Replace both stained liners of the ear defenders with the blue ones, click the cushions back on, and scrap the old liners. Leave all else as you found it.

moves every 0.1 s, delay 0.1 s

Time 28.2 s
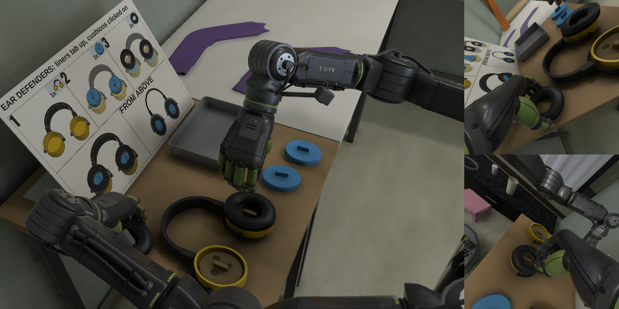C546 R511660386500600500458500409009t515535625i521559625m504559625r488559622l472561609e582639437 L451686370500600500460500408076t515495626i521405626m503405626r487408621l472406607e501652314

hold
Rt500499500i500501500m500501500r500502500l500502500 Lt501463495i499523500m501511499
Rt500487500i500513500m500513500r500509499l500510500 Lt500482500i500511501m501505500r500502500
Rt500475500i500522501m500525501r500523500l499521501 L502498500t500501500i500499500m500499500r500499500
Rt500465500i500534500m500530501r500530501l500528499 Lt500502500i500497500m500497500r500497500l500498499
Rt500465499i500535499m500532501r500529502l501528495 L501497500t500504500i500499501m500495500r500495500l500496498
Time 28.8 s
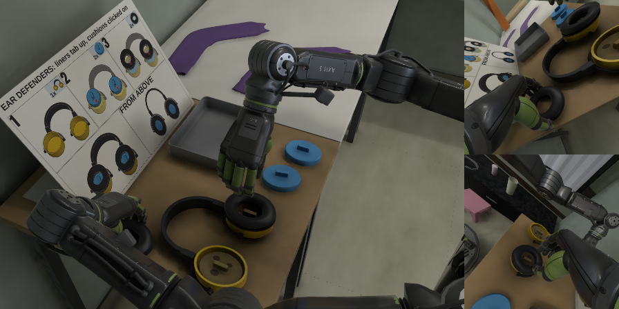C546 R511660386500600500458500409064t515507625i521586626m504585626r487584623l471586610e582639437 L451686370500600500460500408081t515498626i521402626m503403625r487406621l472405607e501652314

Rt500476498m500524499r500523500l500520494 Li500499500
Rr500517498l500513494 L502495500i500498500m500498500
Rr500510498l500507497 L502483499
L502469499t500503500m500499500r500495500l499494497
Rt500499500 L502464500t500505499i500499500
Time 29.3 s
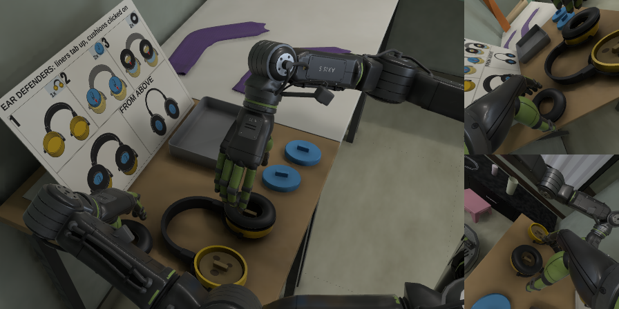C546 R511660386500600500458500409096t515490623i521604625m504604625r487605622l472603603e582639437 L451679370500600500460500408087t515502626i521400626m504400625r487402621l472404606e500649315

L502468501t500505499
L502481500t500504499m500499500l500497498
hold
hold
Lt500501500
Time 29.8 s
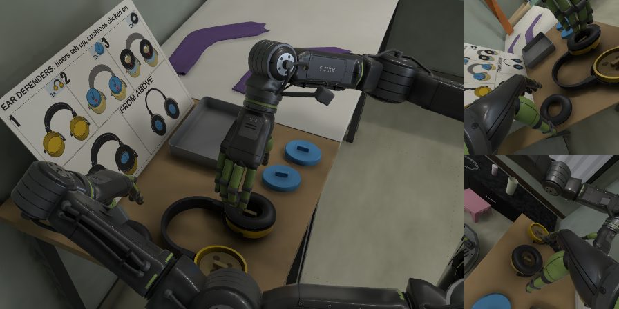C546 R511660386500600500458500409096t515489623i521604625m504605625r487605621l472603603e582639437 L451670370500600500460500408094t515508624i521399626m504398625r487398621l473402606e500644317

L502498500
Li500499500
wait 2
L511492496t500489500i500509500m500512500r500512500l500511504
L523485492501501499500t500488500i500511500l500512504e500512477
L535484487502501499500t500489500i500510500m500512500r500512500l500513502e502518464
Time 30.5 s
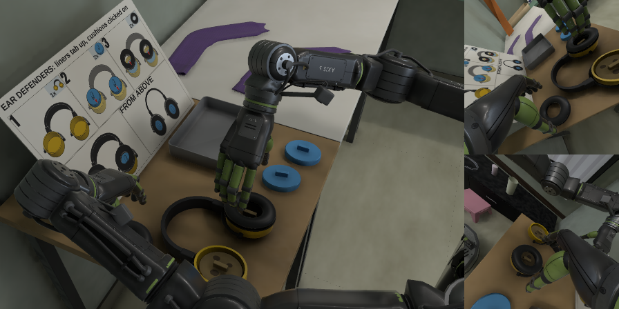C546 R511660386500600500458500409096t515489623i521604625m504605625r487605621l472603603e582639437 L455667369500600501460501409078t515499625i521407626m504407625r487407622l473413610e500647311

L544486483503500499500t500491499i500509499m500512499r500512500l499508499e504523460
L550491481503500498500t500489500i500510500m500512500r500512500e508524457
L554496480503501498500t500488500i500510500m500512500r500512500l499509499e511522457
L556500480503501498500t500488500i500512500m500512500r500512500l500512500e514519456
L554500480504501497500t500490500i500512500m500512500r500512500l500506500e516513457
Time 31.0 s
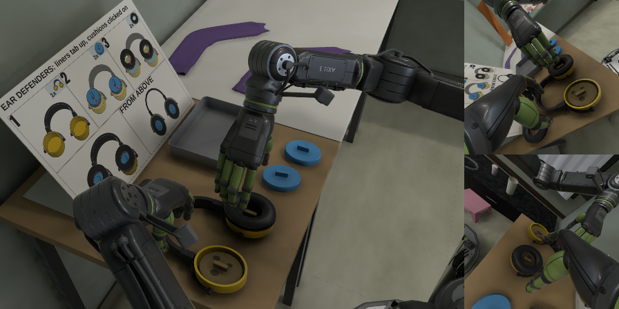C546 R511660386500600500458500409096t515489623i521604625m504605625r487605621l472603603e582639437 L482664359501600506459506409046t515484625i521421626m504424625r487424622l472427609e505658287

L544499484t500490500i500513500m500511500r500510500l500505500e514506465
L531499489502501498500t500490500i500506500m500505500r500505500l500503500
L518499495t500497500i500506500m500503500r500503500l500503500
Lt500496500
Lt500495499i500506499m500503500
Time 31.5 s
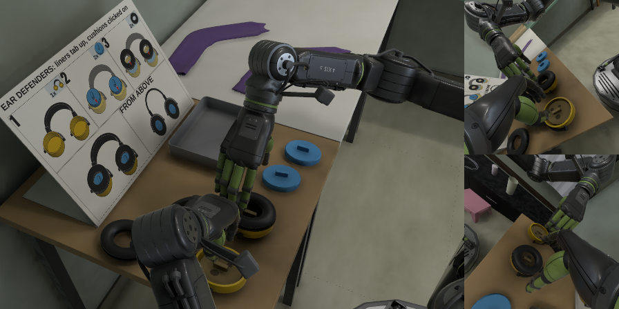C546 R511660386500600500458500409096t515489623i521604625m504605625r487605621l472603603e582639437 L497663354504599510458510410024t515474625i521434626m504435625r487434622l472433609e510660276

L501499500t500498500i500501500m500501500
hold
hold
R501509497 L501509500500501500500
R501520494e501503502 L501520500500503500500
R500526493 L501525499500504500500
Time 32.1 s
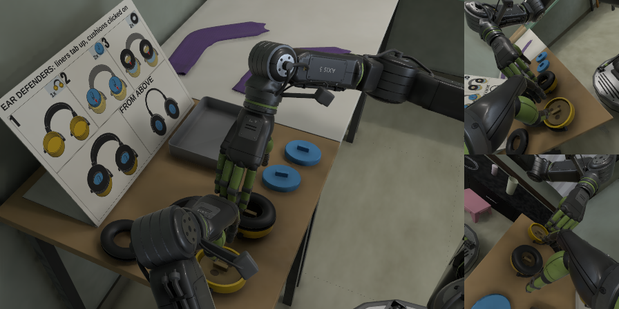C546 R511663385500600500458500409096t515489623i521604625m504605625r487605621l472603603e582640438 L497667354505599509457511411021t515471624i521435626m504436625r487435622l472433609e511661275

R500527495 L501526500500503500500
R502525497 L501523500
R502518499 L501517500
R501509500 L501508500
hold
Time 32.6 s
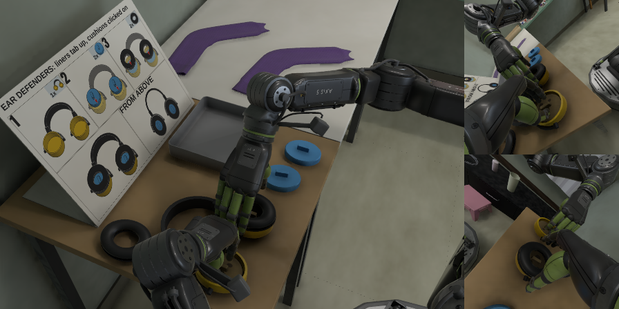C546 R510676383500600500458500409096t515489623i521604625m504605625r487605621l472603603e583646438 L497679353505599509453510412021t515471625i521435626m504436625r487435622l472433609e514665272

L502499500
hold
hold
hold
Rt500512501i500485501m500488500r500488500l500493504 L501500500t500495500i500506500m500505500r500505500l500505500
L501502501
